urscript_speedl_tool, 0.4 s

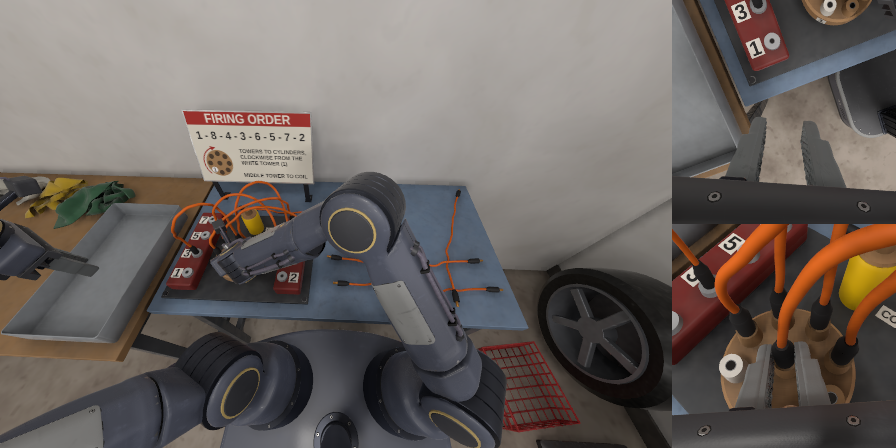R -306 582 339, -47 71 53, 74 0 67, 16. L -486 389 196, 9 98 18, 88 0 -47, 28. Base. Head 3 53. Camera 701, 0 80 61, 100 0 0

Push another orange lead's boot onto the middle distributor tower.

speedl(in_tool([0.032, 0.000, -0.033, -0.01, 0.08, 0.00]), a=5) # right
rq_move(254) # right
speedl(in_tool([0.001, -0.005, 0.003, 0.00, 0.00, 0.00]), a=5) # left
rq_move(190) # left
set_base([0.000, 0.000, 0.000])
set_head([0.00, 0.00])
